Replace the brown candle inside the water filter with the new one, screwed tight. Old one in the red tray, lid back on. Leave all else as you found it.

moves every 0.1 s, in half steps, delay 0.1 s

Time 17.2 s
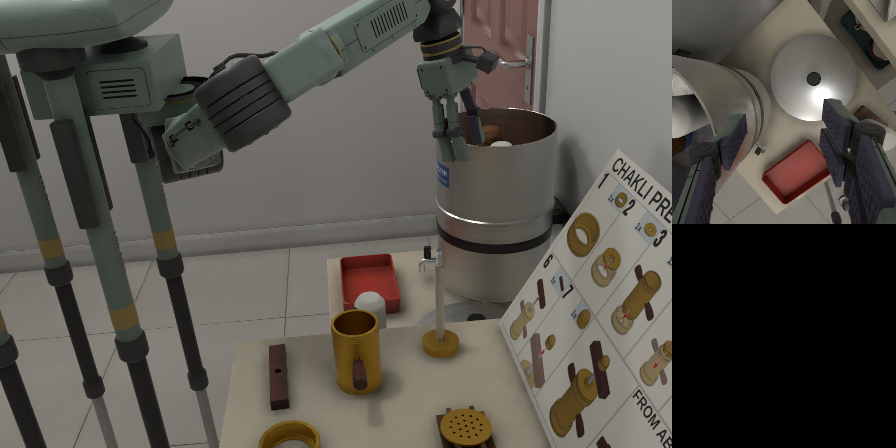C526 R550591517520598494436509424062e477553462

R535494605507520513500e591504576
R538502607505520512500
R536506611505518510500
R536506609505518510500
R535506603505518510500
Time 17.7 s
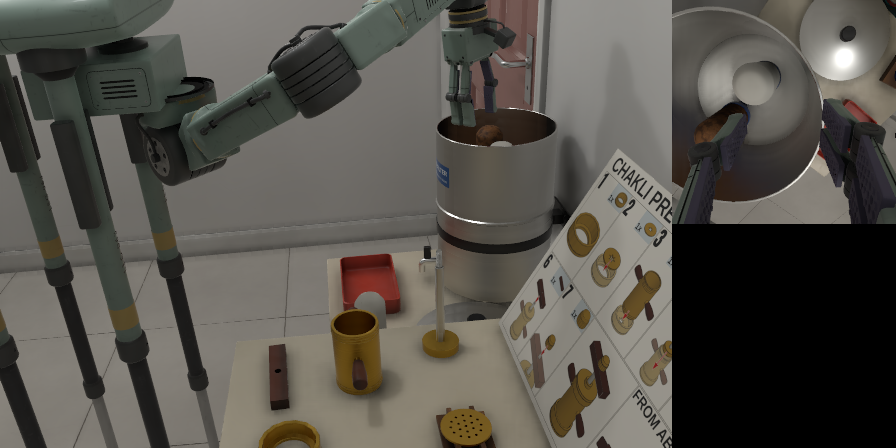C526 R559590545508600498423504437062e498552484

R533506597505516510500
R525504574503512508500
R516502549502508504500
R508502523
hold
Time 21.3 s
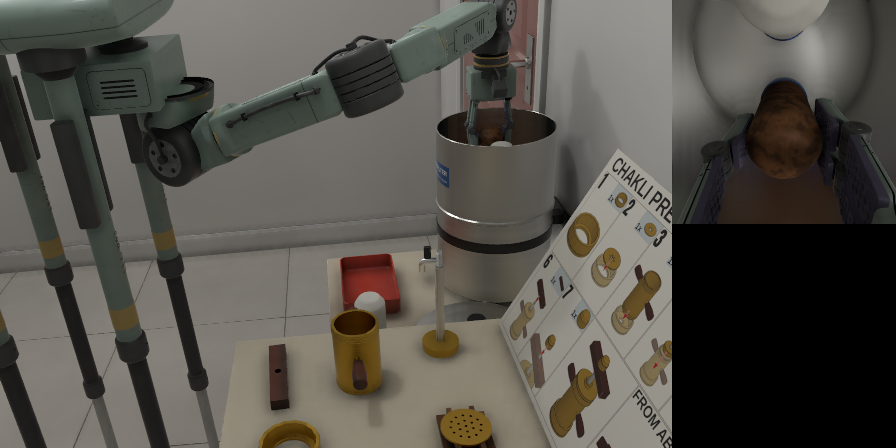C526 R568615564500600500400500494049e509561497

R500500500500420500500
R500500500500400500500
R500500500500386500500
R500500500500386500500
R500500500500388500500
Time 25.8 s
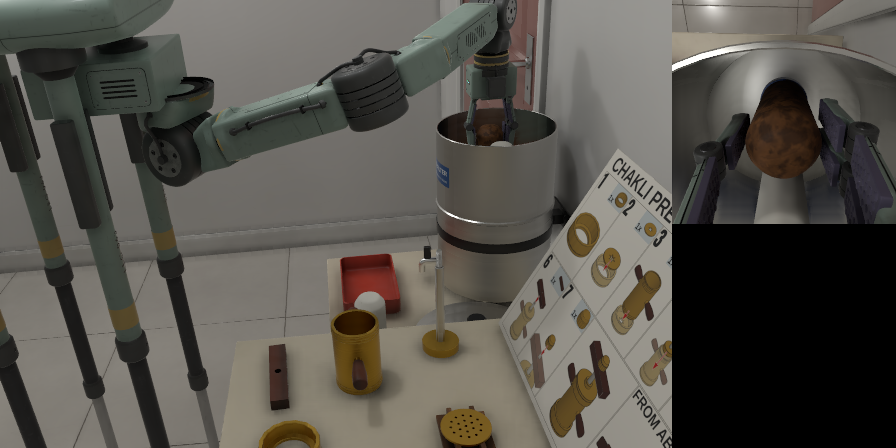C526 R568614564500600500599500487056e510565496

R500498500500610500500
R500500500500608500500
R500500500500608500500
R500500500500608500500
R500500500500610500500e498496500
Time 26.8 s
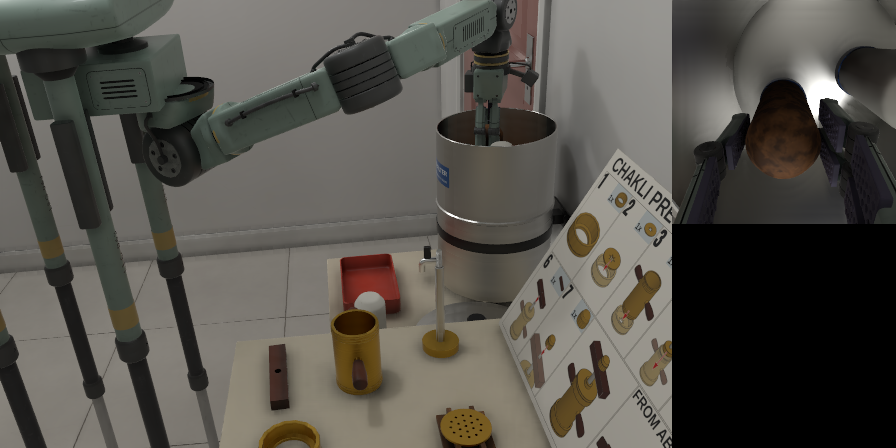C526 R568614564500600500442500418056e509560497

R502500500500610500500e498496500
R500498500500610500500e502506498
R500500502500608500500
R500502500500606500500
R500500500500578500500
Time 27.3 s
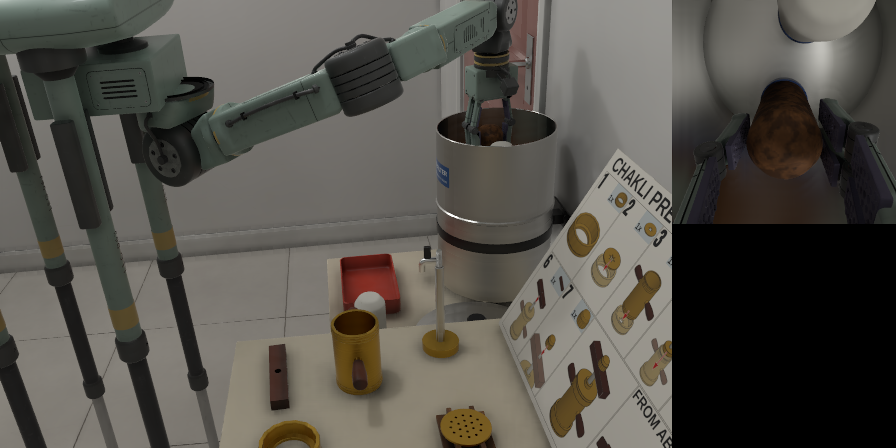C526 R569614564500600500400500492056e509559497

R500500500500548500460
R500500500500520500460
R500500500500498500460
R500498500500472500460
R500498500500448500490
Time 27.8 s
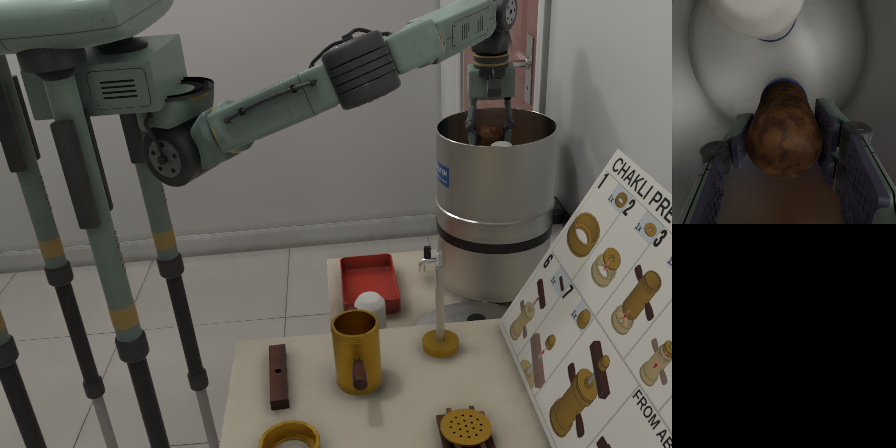C526 R568614564500600500400500506050e508558497

R500498500500418500490
R500498500500398500490
R500498500500386500500
R500498500500384500500
R500498500500386500500
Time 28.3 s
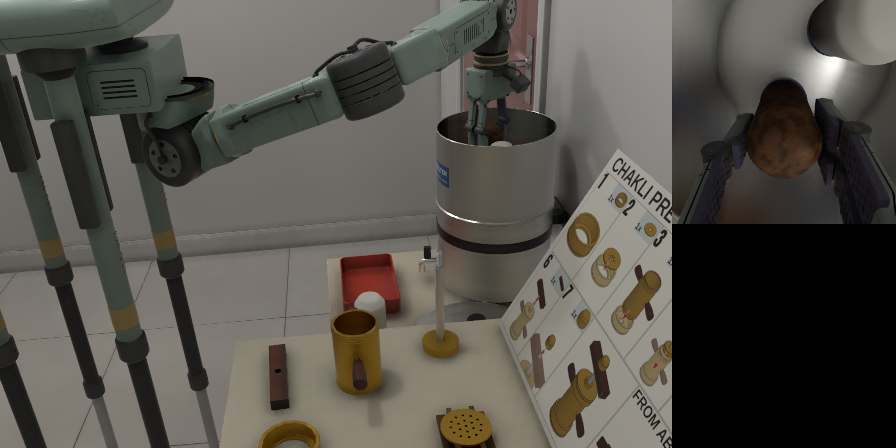C526 R568614564500600500432500426049e510563496

R500498500500386500500
R500498500500386500500
R500498500500384500500e506526495
R500498500500384500500
R500498500500386500500
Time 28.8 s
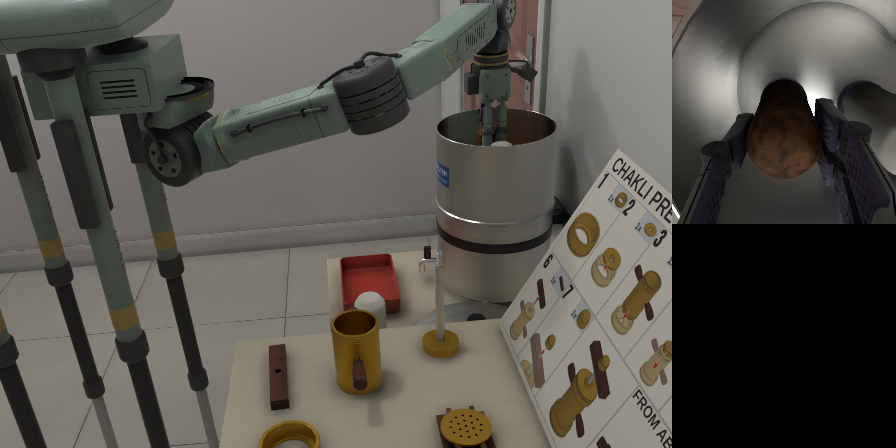C526 R568614564500600500528500404049e512569496

R500498500500386500500
R500498500500382500500
R500498500500382500500
R500498500500386500500
R500498500500384500500e500496502
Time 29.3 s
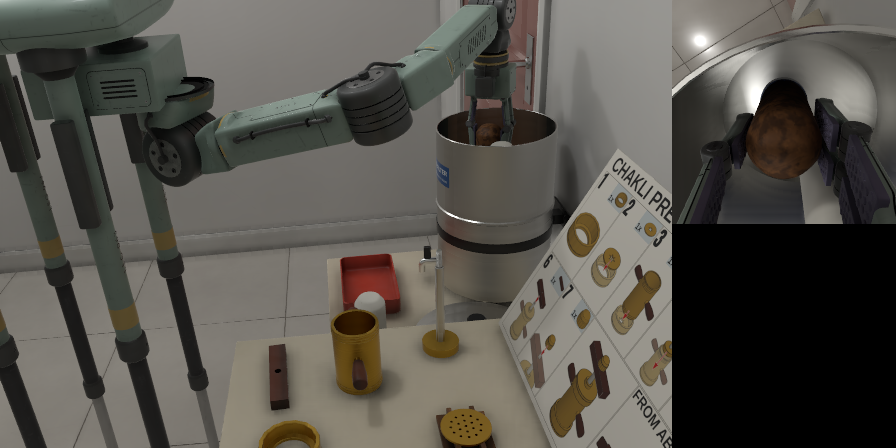C526 R568614564500600500597500475049e512572496

R500498500500386500500e498488502
R500498500500386500500
R500498500500382500500
R500498500500384500500
R500498500500386500500e500496502
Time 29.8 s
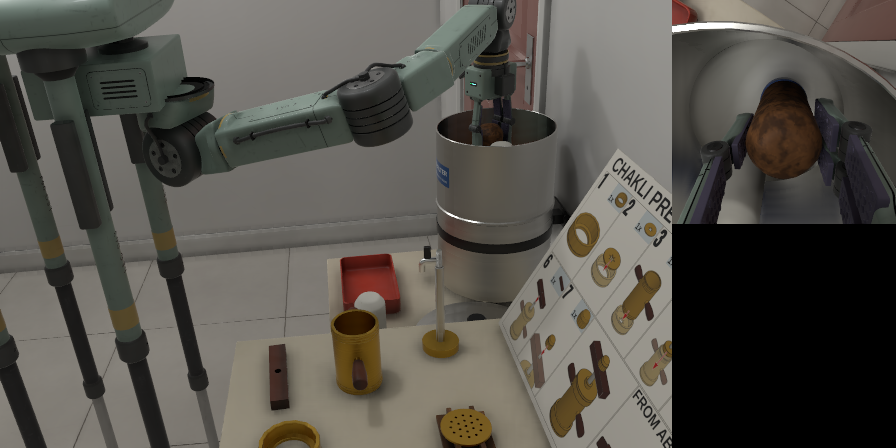C526 R568614564500600500564500577049e513572496

R500498500500384500500e496486500
R500498500500384500500
R500498500500384500500
R500498500500390500500
R500498500500428500500
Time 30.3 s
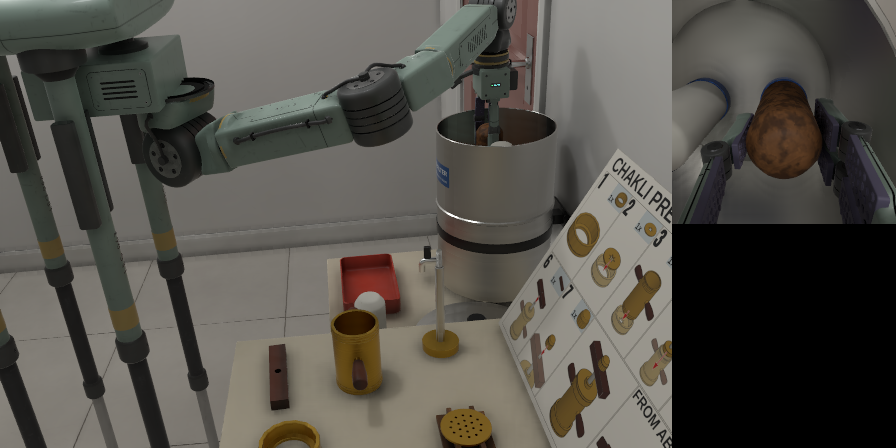C526 R568614564500600500478500598049e513572496

hold
hold
hold
R500500500500500500510
R500500500500500500507
hold
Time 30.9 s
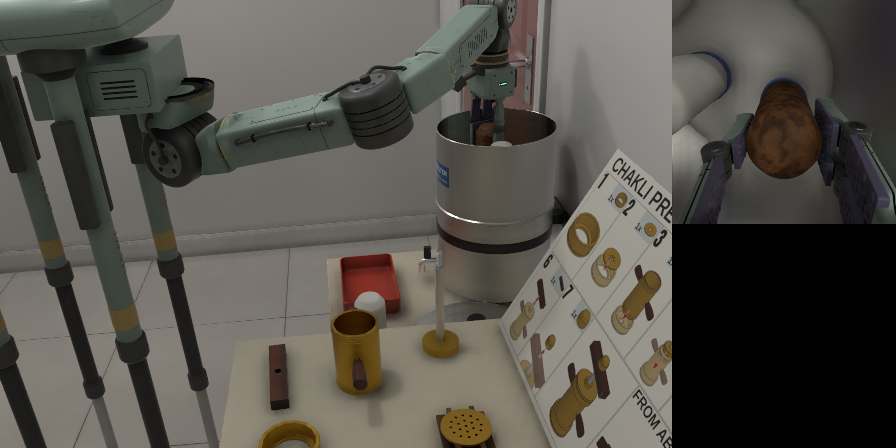C526 R568614564500600500467500594051e513573496

hold
R500500500500524500500
R500500500500564500500
R500500500500596500500
R500500500500606500500
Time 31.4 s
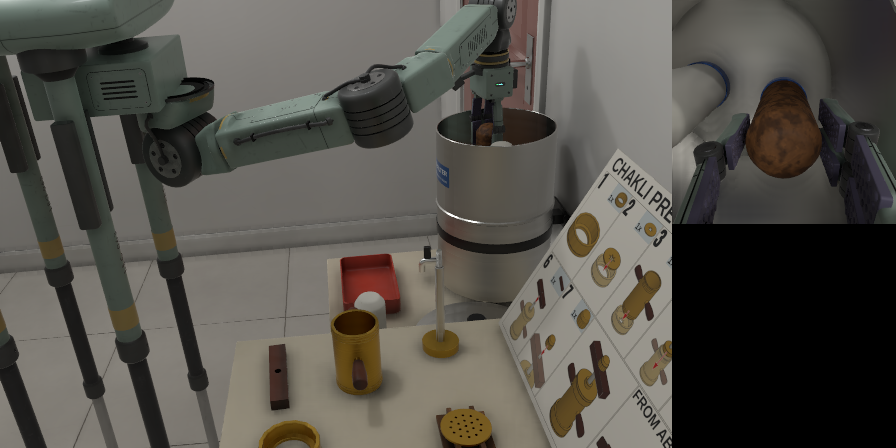C526 R568614564500600500496500600056e512571496

R500500500500608500500
R500500498500612500500
R500500500500610500500
R502498500500612500500
R500498500500608500500
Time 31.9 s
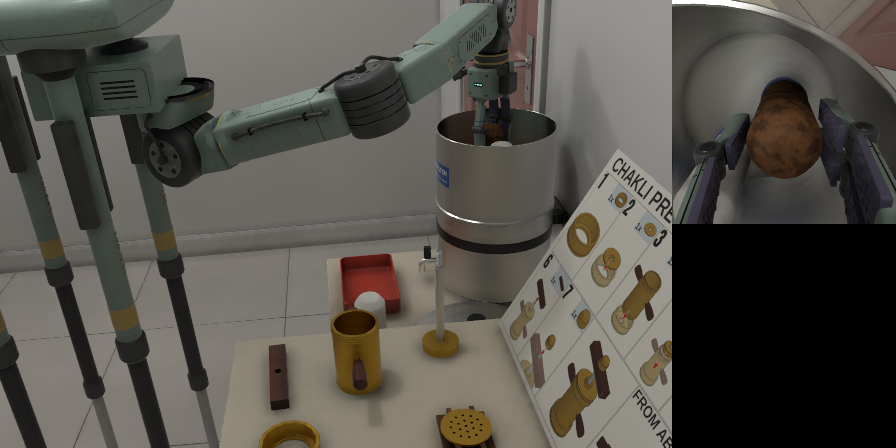C526 R569614564500600500580500560056e511568496

R500500500500608500500
R500500500500608500500
R500500500500612500500
R500500500500612500500
R500500500502610500500
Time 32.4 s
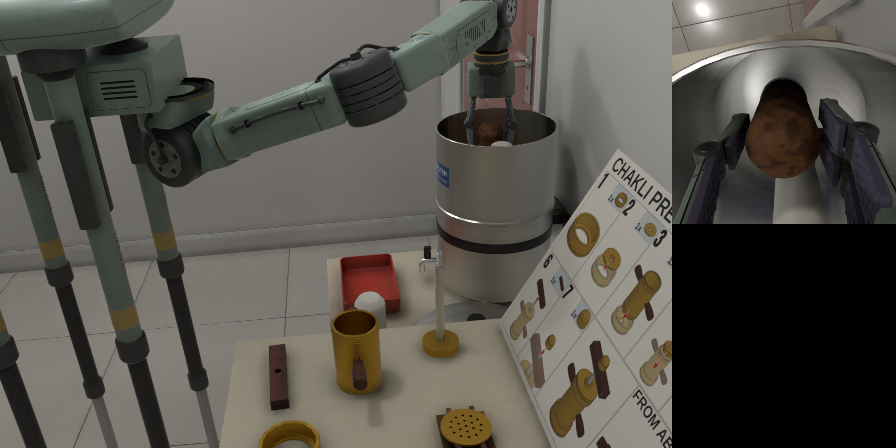C526 R569614564500600500595500467056e510563497

R500500500500610500500
R500500500500608500500
R500500502500610500500e500498500
R500500500500608500500
R500500500500608500500e498494500
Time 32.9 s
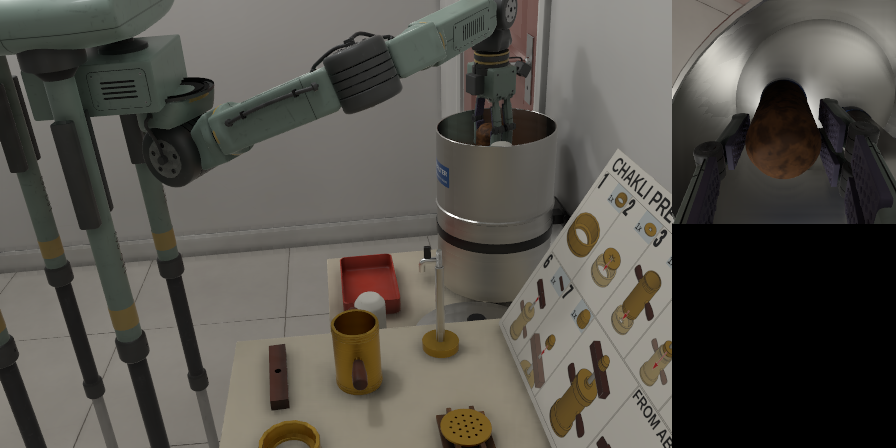C526 R568614564500600500525500403056e509560497

R500498500500608500500e502504500
R500500500500608500500
R500502498500610500500
R500500500500610500500e500502500
R500498502500608500500e504512498
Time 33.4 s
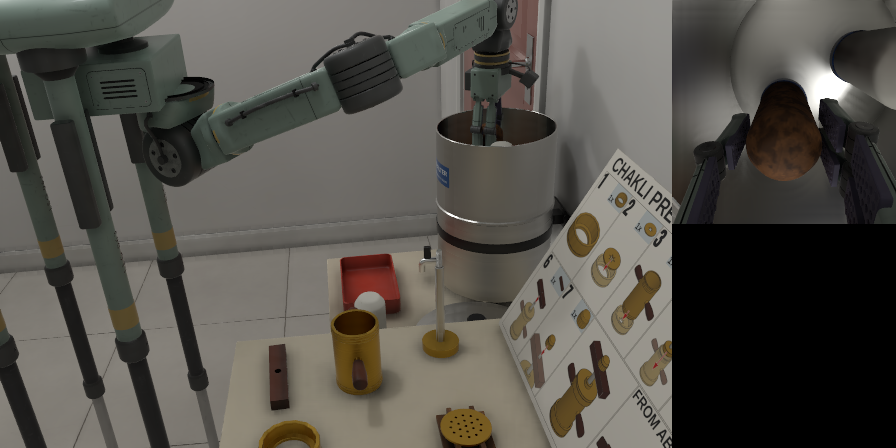C526 R569614564500600500434500425056e508559497

R500500500500610500500
R500500500500610500500
R500500500500592500500
R500500500500564500500
R500500500500532500460
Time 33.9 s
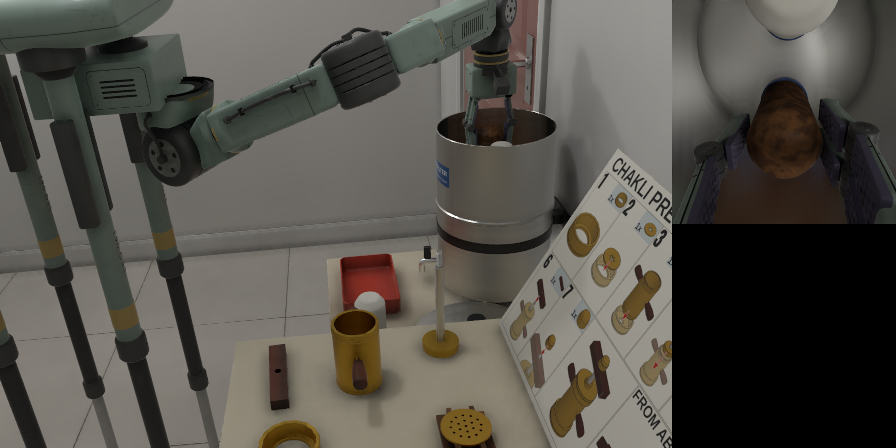C526 R569614564500600500400500508056e508557497

R500500500500510500460
R500500500500484500460
R500500500500460500460
R500500500500432500490
R500500500500406500490
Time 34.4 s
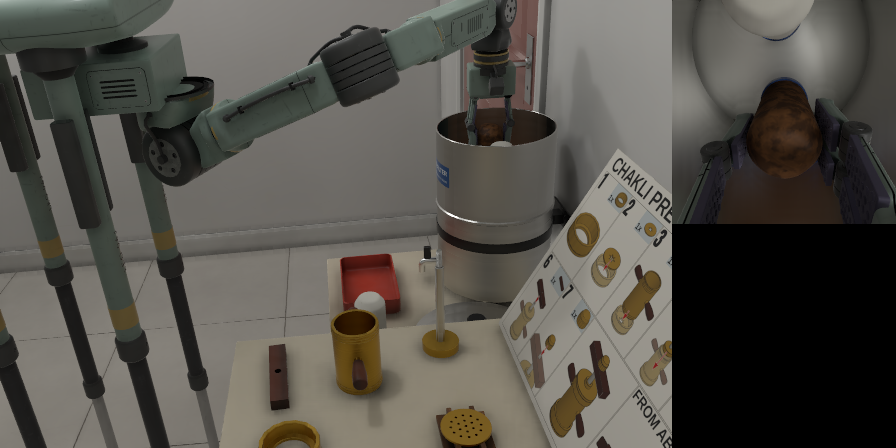C526 R568613564500600500400500495050e508558497

R500500500500390500490
R500500500500386500500
R500500500500384500500
R500500500500386500500
R500500500500384500500
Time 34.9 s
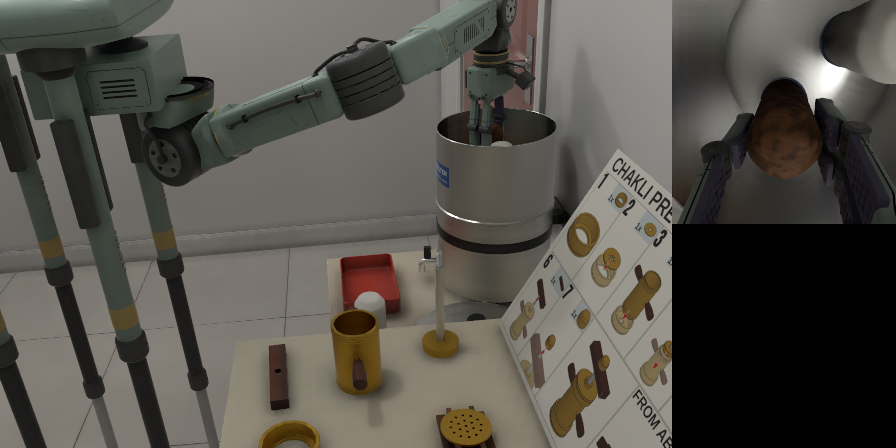C526 R568613564500600500448500414049e510563496

R500500500500384500500
R500500500500384500500
R500500500500382500500
R500500500500384500500
R502500500500386500500
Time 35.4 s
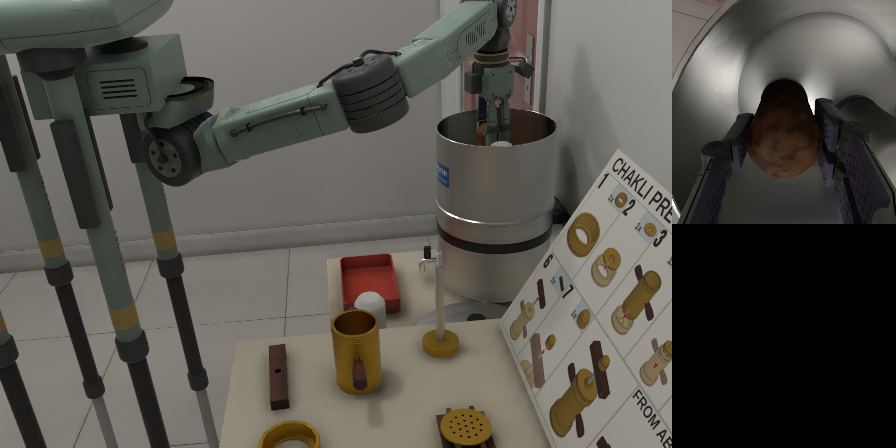C526 R568613564500600500547500412049e511568496

R502500500500386500500
R502500500500386500500
R502500500500386500500
R502500500500384500500
R502500500500384500500e496492498
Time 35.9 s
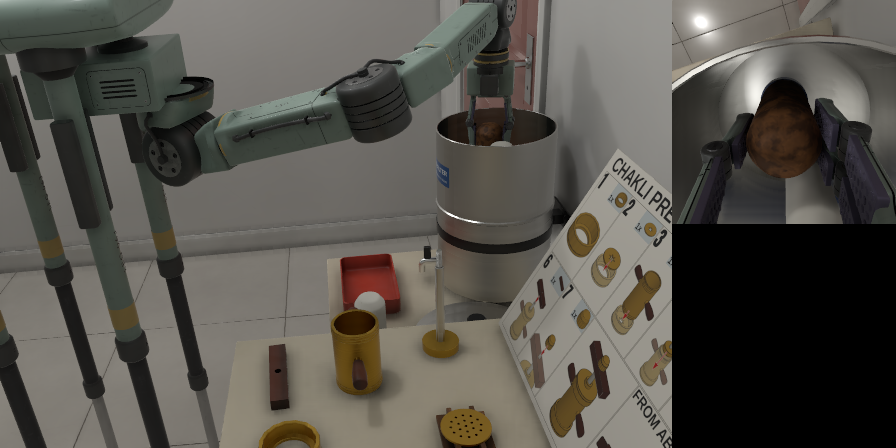C526 R568613564500600500600500494049e512571496

R502500500500384500500
R502500500500386500500
R502500500500384500500
R502500500500382500500e500502500
R502500500500384500500e496490498
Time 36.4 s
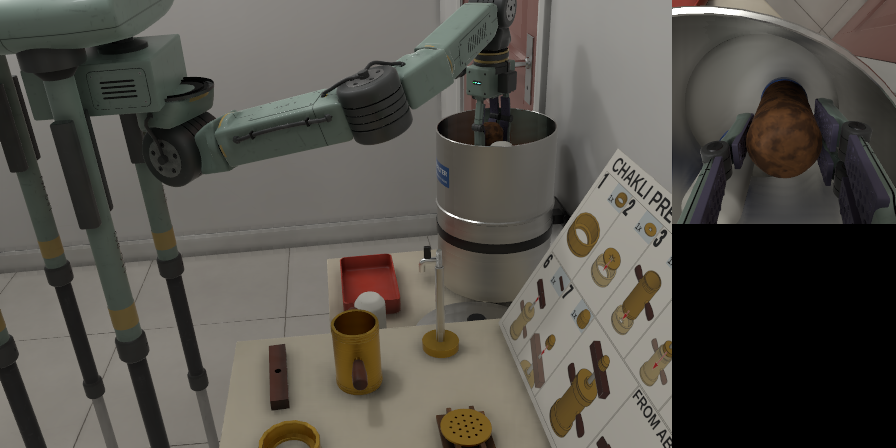C526 R568613564500600500555500583049e512571496

R502500500500386500500
R500500500500384500500
R500500500500410500500
R500500500500454500500
R500500500500486500500
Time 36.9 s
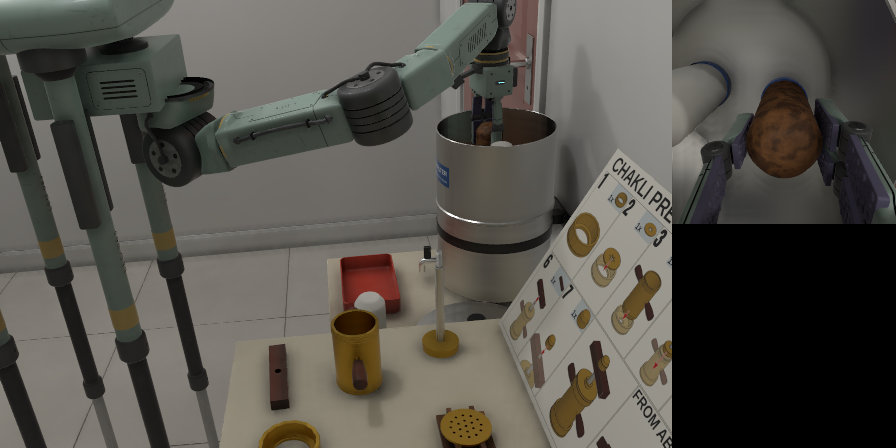C526 R568613564500600500469500595049e513572496

hold
hold
R500500500500500500510
R500500500500500500507
hold
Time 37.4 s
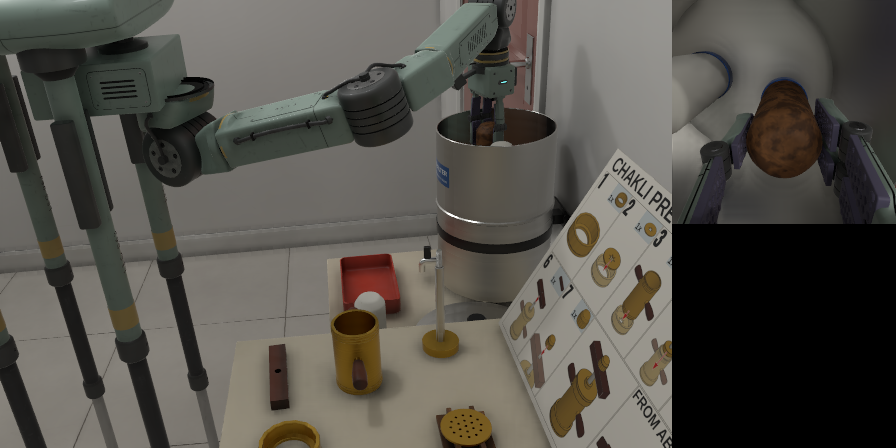C526 R568613564500600500467500594055e513572496

hold
R500500500500524500500
R500500500500568500500
R500500500500600500500
R502500500500614500500
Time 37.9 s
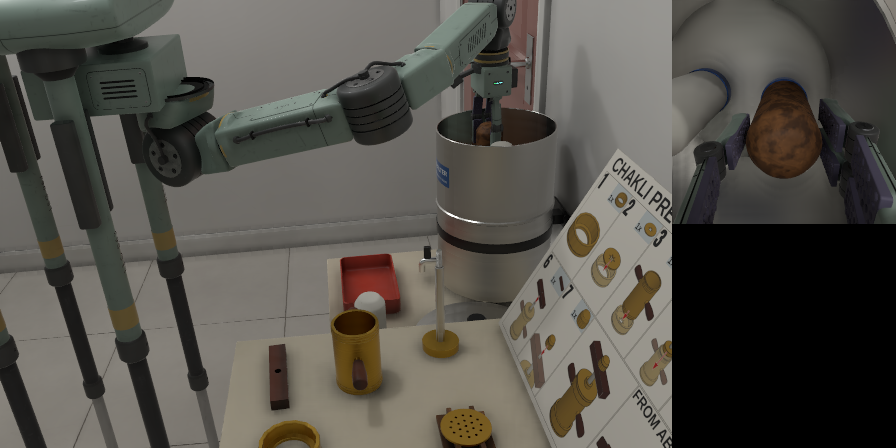C526 R568613564500600500507500600056e512570496

R502500500500612500500
R500500500500614500500
R500500500502612500500
R500500500502614500500
R500500498500614500500
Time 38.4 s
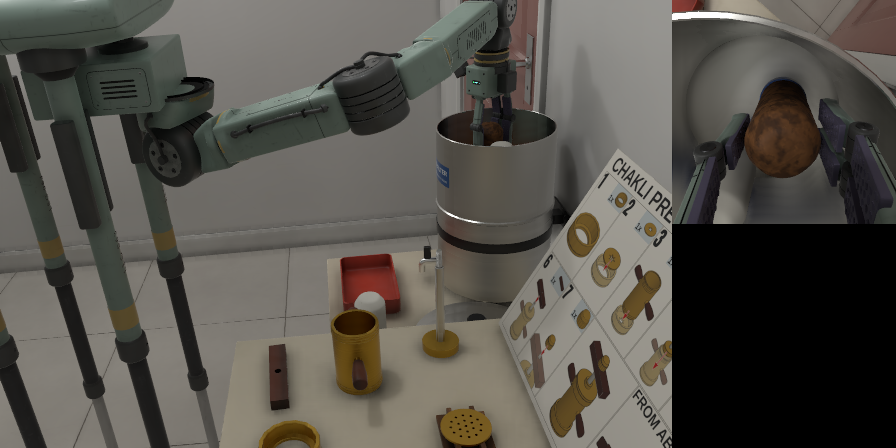C526 R569613564500600500592500539056e511567496

R500500500500614500500
R500500500500616500500
R500500500500612500500
R500500500500612500500
R500498500500612500500
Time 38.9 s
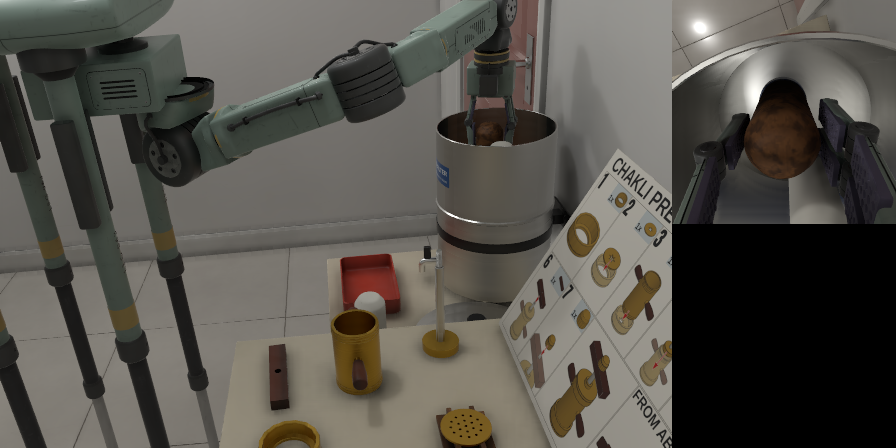C526 R569613564500600500587500451056e509562497

R498500500500614500500
R500498502500614500500e498496500
R500500500500612500500
R500500500500616500500e502508498
R500500500500614500500e502506498
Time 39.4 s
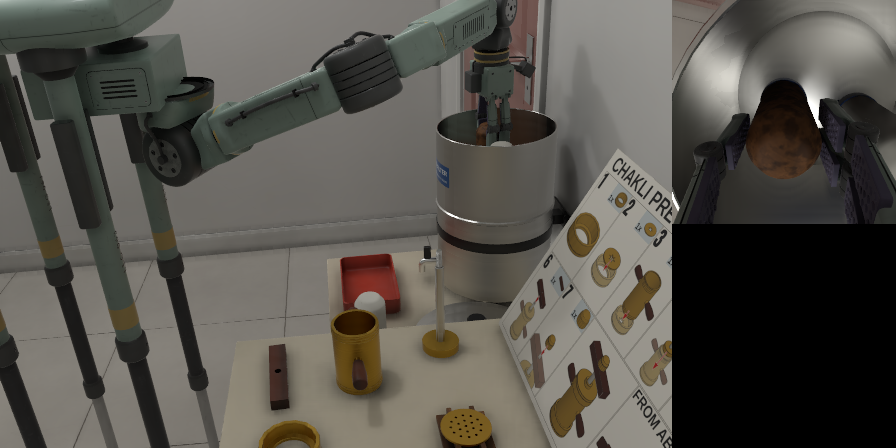C526 R569613564500600500504500400056e509560497

R500500500500614500500
R500500500500598500500
R500500500500568500500e498496500
R500500500500534500460
R500500500500508500460
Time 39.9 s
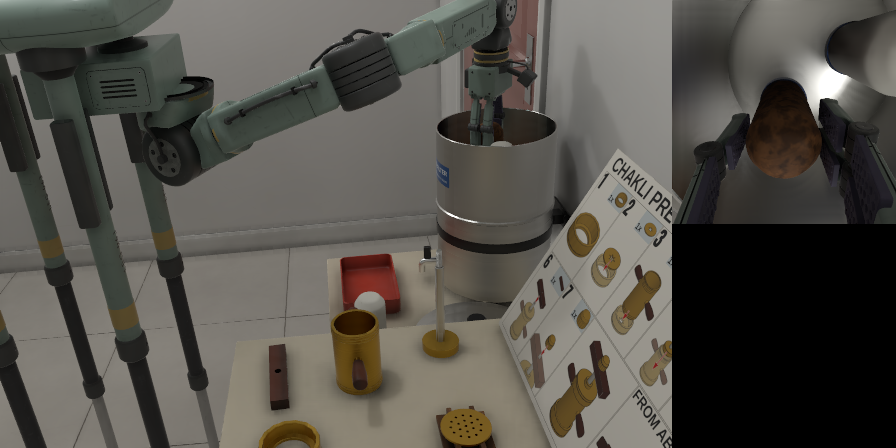C526 R569613564500600500438500422056e509559497

R500500500500484500460
R500500500500460500460
R500500500500434500490
R500500500500412500490
R500500500500400500490
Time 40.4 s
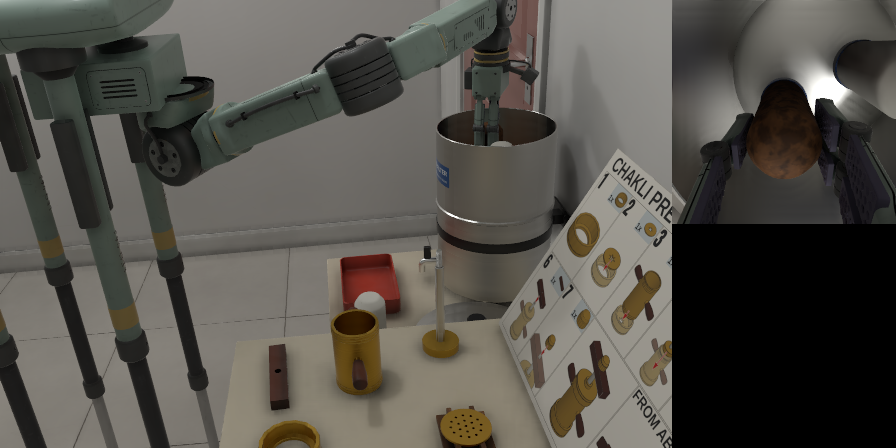C526 R569613564500600500475500403050e509561497

R500500500500394500500
R500500500500394500500
R500500500500396500500
R500500498500394500500
R500500498500394500500
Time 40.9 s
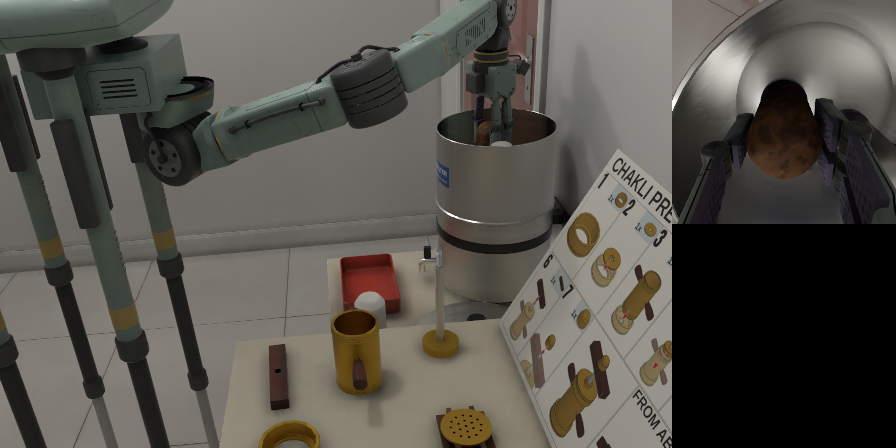C526 R568613564500600500563500423049e511566496

R500500498500392500500
R500500500500394500500
R500500500500392500500
R500500498500394500500
R502500498500392500500
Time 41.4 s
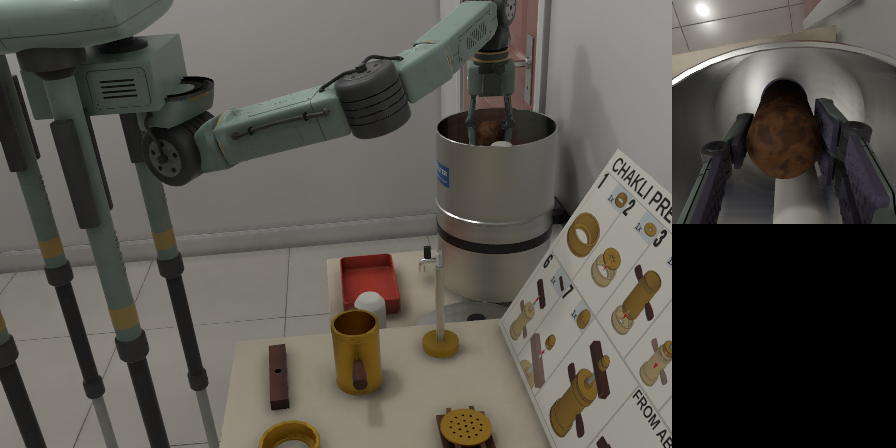C526 R568613564500600500600500507049e512570496

R502500498500394500500
R502500500500394500500e500500502
R502500500500394500500
R502500500500396500500e500498502
R502500500500394500500
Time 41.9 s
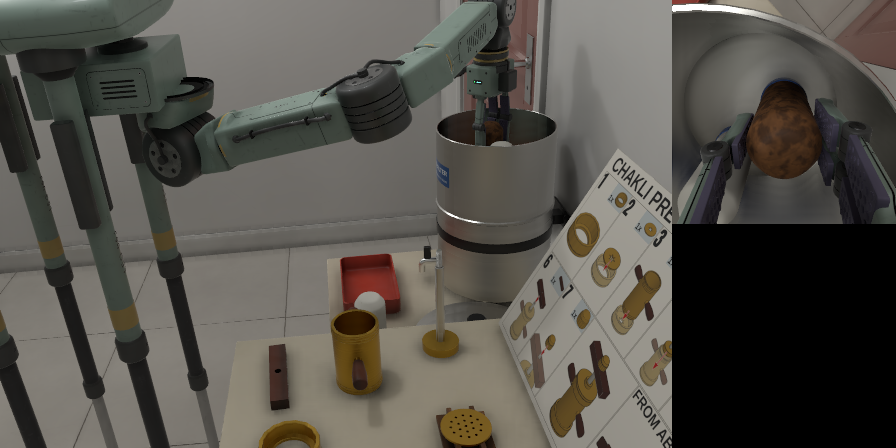C526 R568613564500600500553500585049e512571496

R502500500500394500500
R502500500500392500500e500500500
R500496500500408500500e496484500
R500492500500436498500
R500490500500462498500
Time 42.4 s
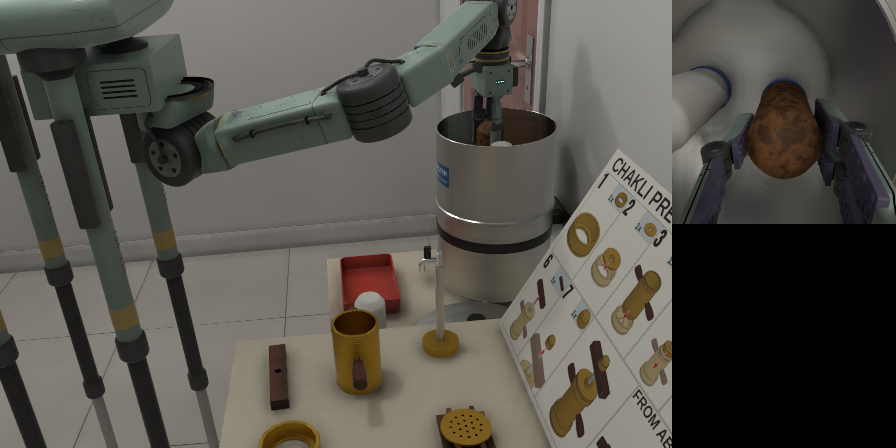C526 R568612564500600500471500596049e512570496

R500494500500482500500
R500496500
hold
hold
R500480500
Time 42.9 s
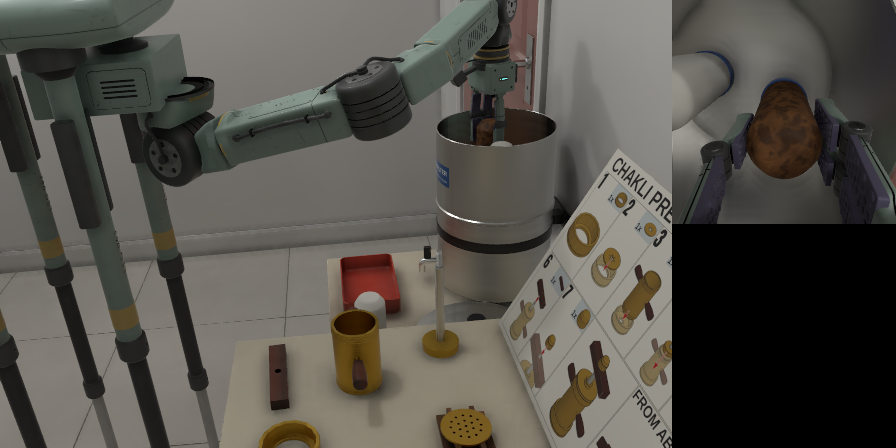C526 R569611564500600500467500594049e512570496

R500460500500502498500
R498436500502510496500
R494422499501518494500
R494404499503526490500
R492394499505532488500
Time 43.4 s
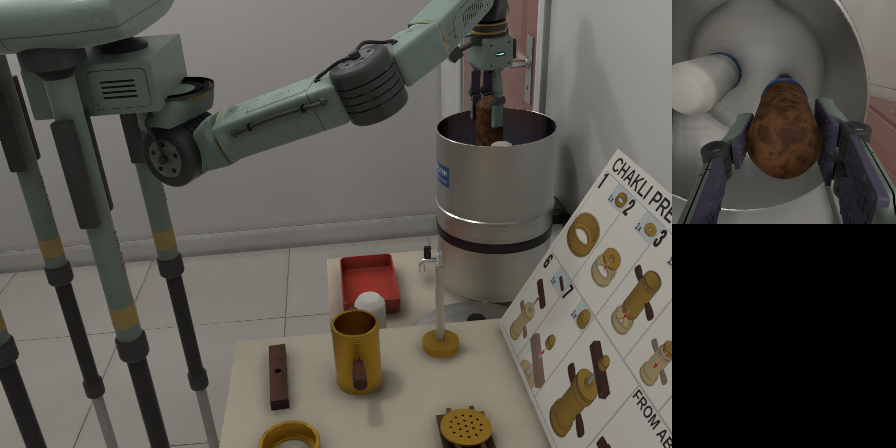C526 R568595564504600501477500597049e510561497

R488388495507536485500
R479398492505536488500
R461420487501536490500
R442446481495538494500
R423474471490538497500
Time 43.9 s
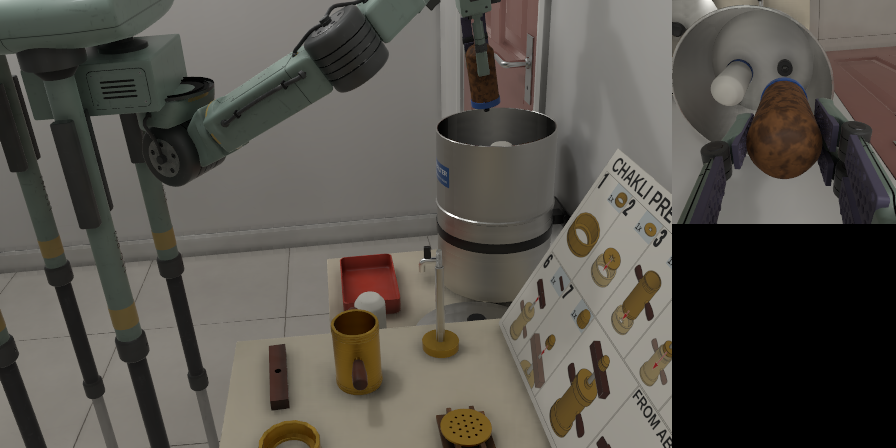C526 R560572561515599500510499599049e501548495

R413490466488536499500e452462462
R406498464486536499500
R405498466486536499500e457472468
R403502466486536499500e467484469
R407506466486536497500e475494472
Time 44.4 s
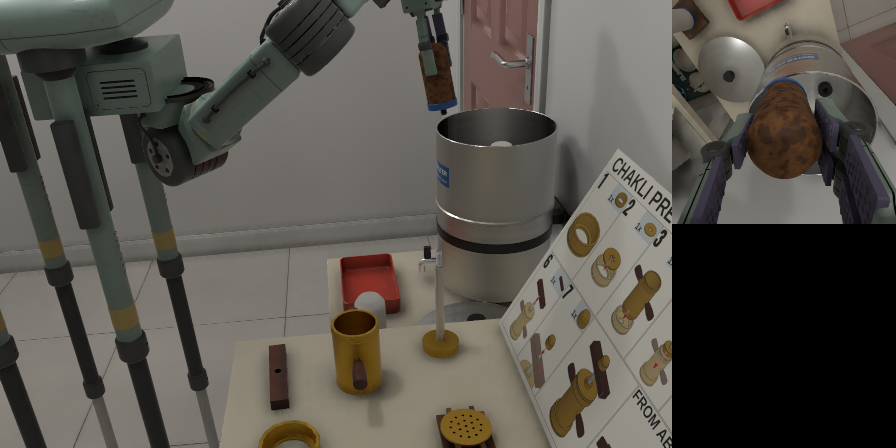C526 R536571553515597483542509590049e490540485

R417514467486536497500e482498478
R423526471484536495500e484500483
R434540476484534495500e489500489
R442554481483534493500e495502494
R457570486483534491500e506504501
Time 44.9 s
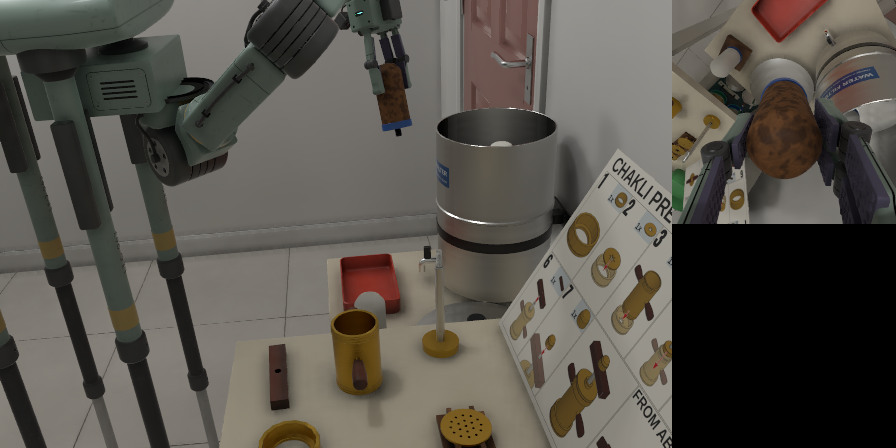C526 R517579546513593466568517571049e486539481

R467584489483534491500e515506511
R477598494483532491500e524508520
R484608495481532490500e535514529
R488608497481530488500e553536533
R488606499483530485500e556540539
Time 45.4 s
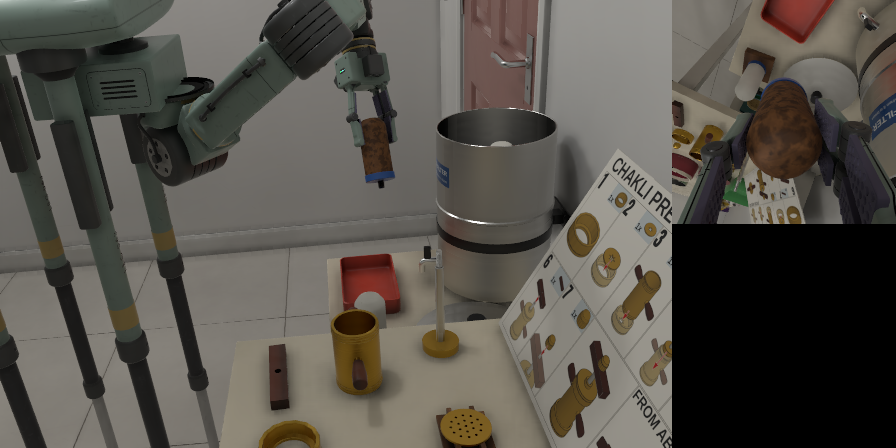C526 R511605544508585447587519545049e494543487

R486610499482530483500e550532548
R486608497482528481500e545526556
R486608497482528481500
R486608499482528481500
R486604499482526481500
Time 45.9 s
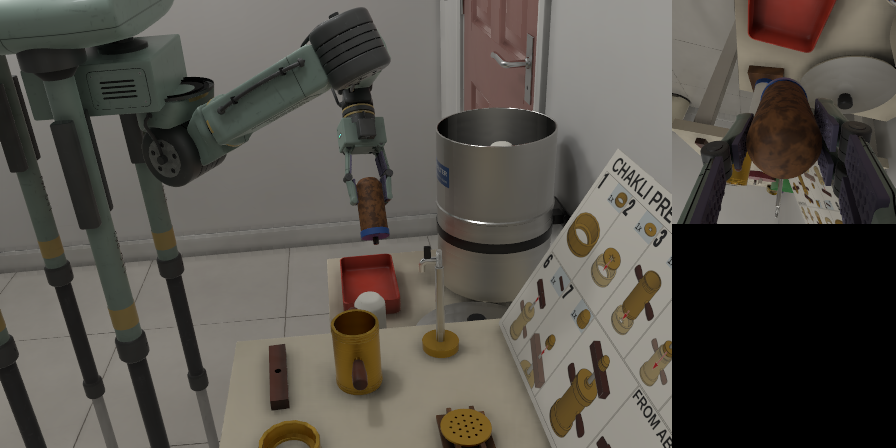C526 R508634543505573432598510518049e507553502

R488596499482522481500e540546571
R490574499487516485500e528534562
R492550501491510489500
R496522500497506494500
hold
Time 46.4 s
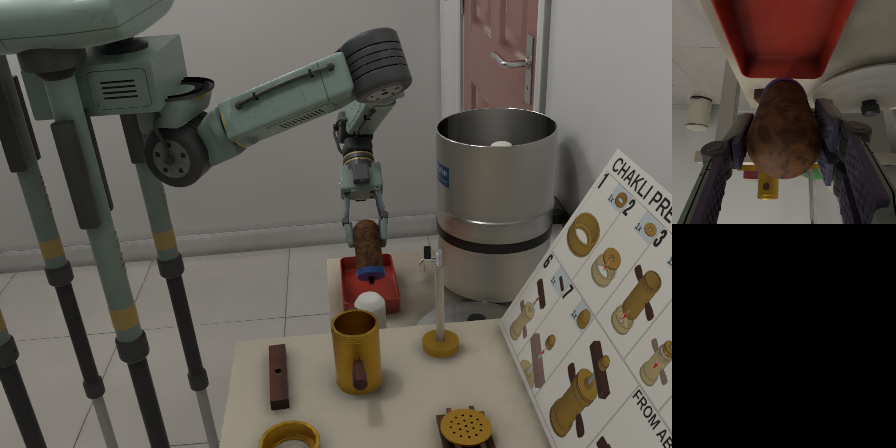C526 R505651543503564424600500504049e514562515

R500498500500500500500
hold
R500500500
R500514500
R500532500
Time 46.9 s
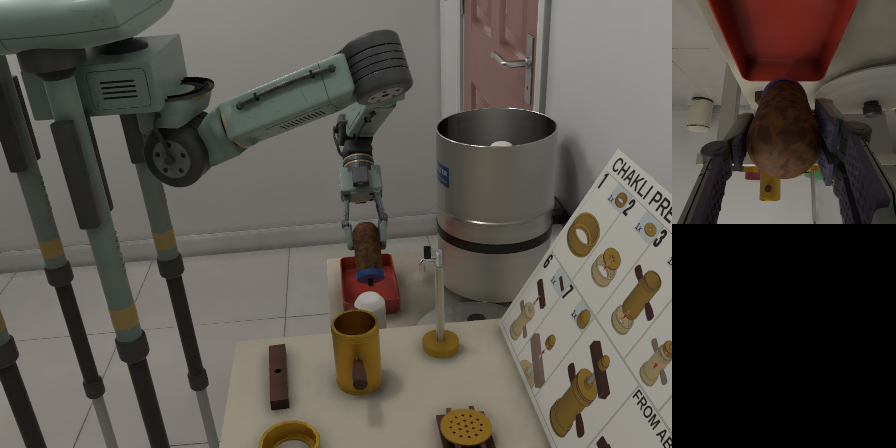C526 R505653542503565424600500504049e515563515

R500544500
R500550502
R500540504
R499528508
R497520516
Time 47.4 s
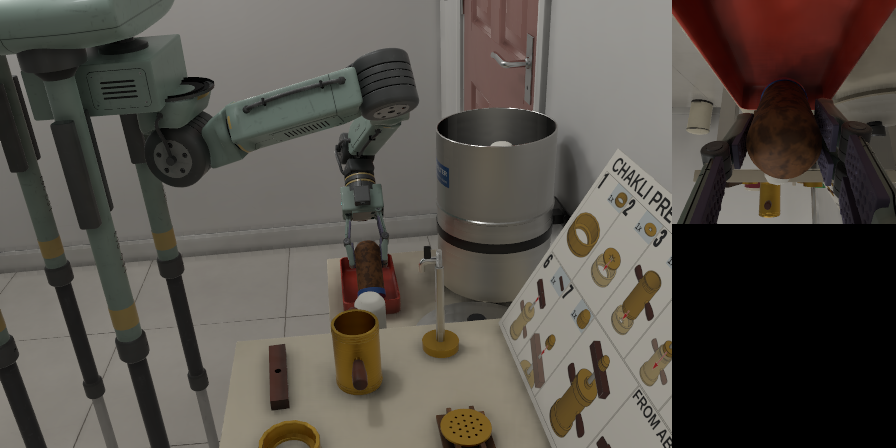C526 R505663543503564424600500504049e518571518

R500518522
R500522522
R500524520
R500526518
R499528516
